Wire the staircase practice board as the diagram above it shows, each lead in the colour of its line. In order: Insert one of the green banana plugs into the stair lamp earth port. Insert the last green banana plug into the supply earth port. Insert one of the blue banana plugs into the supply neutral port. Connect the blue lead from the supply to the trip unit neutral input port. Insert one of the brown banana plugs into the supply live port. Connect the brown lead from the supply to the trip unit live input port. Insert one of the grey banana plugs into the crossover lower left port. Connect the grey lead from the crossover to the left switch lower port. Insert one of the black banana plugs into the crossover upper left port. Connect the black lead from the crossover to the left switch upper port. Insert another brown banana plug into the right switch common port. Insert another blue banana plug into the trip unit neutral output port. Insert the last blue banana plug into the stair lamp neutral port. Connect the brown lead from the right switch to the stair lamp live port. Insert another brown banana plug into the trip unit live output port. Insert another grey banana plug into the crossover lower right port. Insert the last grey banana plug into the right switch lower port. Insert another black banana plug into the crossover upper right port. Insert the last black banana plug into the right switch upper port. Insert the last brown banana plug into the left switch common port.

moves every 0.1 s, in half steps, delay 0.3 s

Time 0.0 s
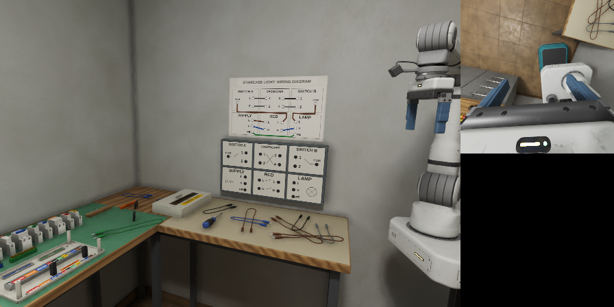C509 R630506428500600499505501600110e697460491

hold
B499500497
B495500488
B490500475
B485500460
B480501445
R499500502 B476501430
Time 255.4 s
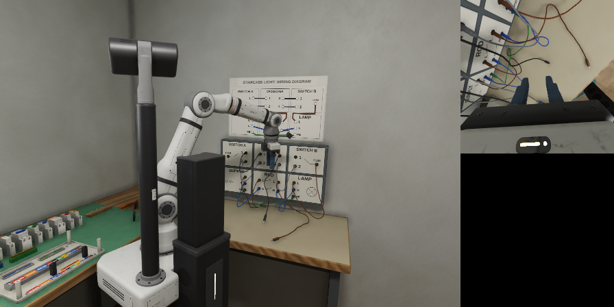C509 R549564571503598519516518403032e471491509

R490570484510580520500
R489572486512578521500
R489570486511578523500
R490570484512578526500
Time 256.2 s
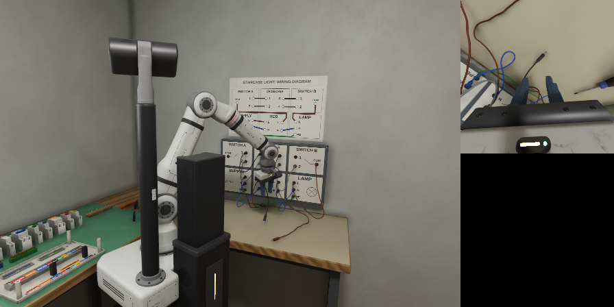C509 R545596564503595532411518458032e474491507

R495564497509560524500
R499556506508544517500
R502544514504526511500
R504528520502512505500
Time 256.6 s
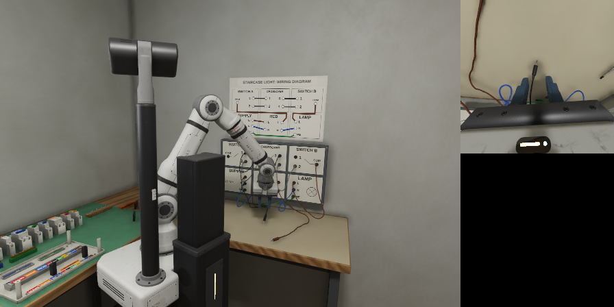C509 R544612561504592538401498513032e480494508

R504516515
R501506507
hold
hold
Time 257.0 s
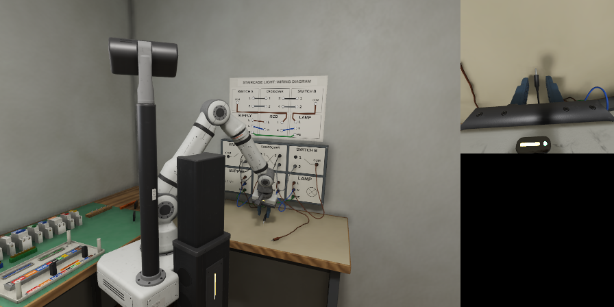C509 R544622564504591541407488536032e486498512

R500500500
hold
R503504503
R505508509503500499500
R506514516503500497500
R509518519503500497500
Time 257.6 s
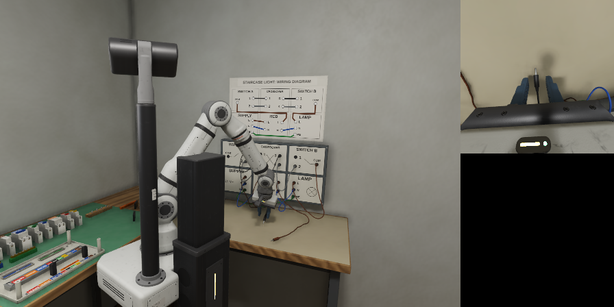C509 R544623565504591541407488535032e487499513

R508520521
R506518520
R504512515
R502506510
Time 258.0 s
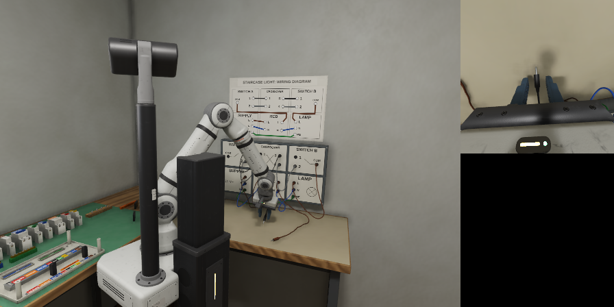C509 R545625568505590543407489535032e489501515

R500504504
hold
R500500500
R500498500500500500468
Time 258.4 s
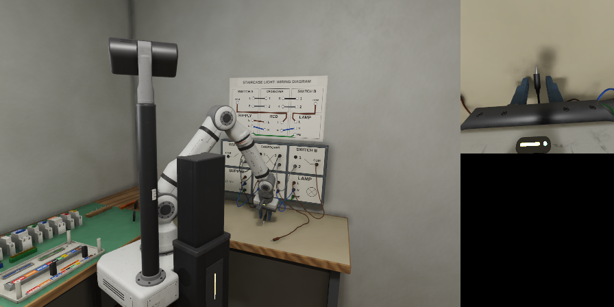C509 R546628571505590543407489535032e492503517

hold
R500500500
hold
hold
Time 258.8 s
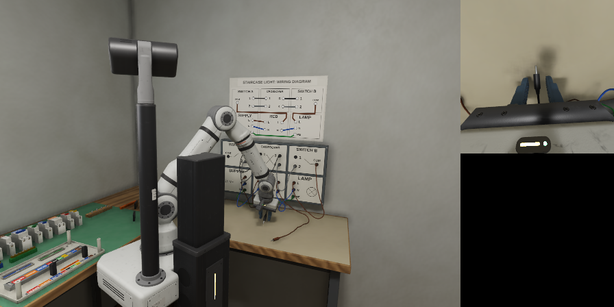C509 R547629571505590543407489535030e492503517

hold
hold
hold
R499492497
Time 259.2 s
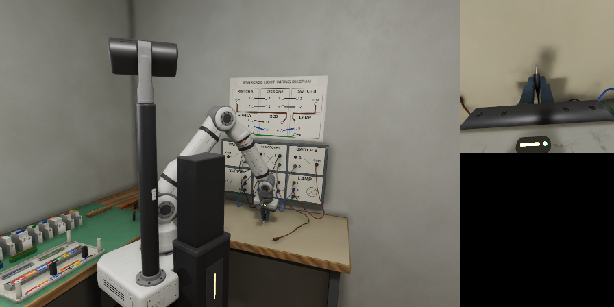C509 R547629571505590543407489535010e492503517

R500482496
R500468491499494497500
R500454487499484493500
R503442479499468484500
R506438472496452476500
R510440469495438469500
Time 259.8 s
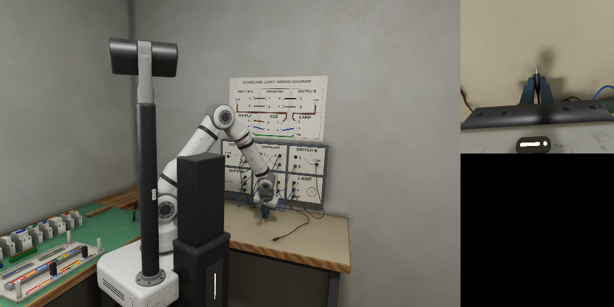C509 R547625570505590543406490533010e489501516

R512440470493428464500
R513440471493426464500
R514440474493424464500
R518442484491424463500
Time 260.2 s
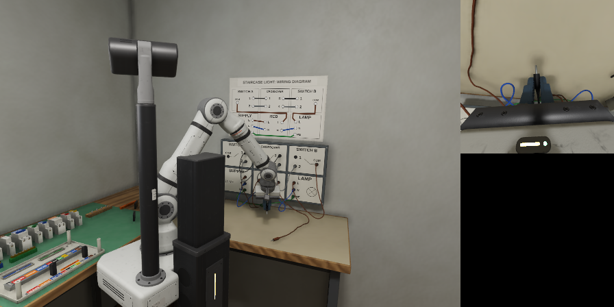C509 R548612565507590543400507500010e482496509

R522442495491424463500
R528440506491424463500
R533440515490424465500
R533440520490426465500
